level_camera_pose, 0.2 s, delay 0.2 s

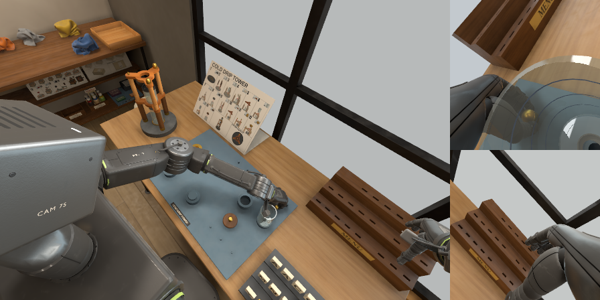R 427 485 128, 0 100 0, 66 0 75, 81, tips 13 -10 103, 18 89 104, 3 90 105, -11 90 102, -24 88 86. L 231 797 343, 0 100 0, -98 -1 -21, 12, tips 13 -27 104, 20 -53 106, 5 -51 106, -8 -34 52, -17 -33 48. Base. Camera 820, 2 78 62, 100 -3 0
R607621282500600500566500575081t500500500i500500500m500500500r500500500l500500500 L558699336500600500402499479012t500500500i500500500m500500500r500500500l500500500 B500500500

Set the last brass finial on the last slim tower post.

L551687338499600500403499476000t501487496i499509497m500507497r500500497l500500497
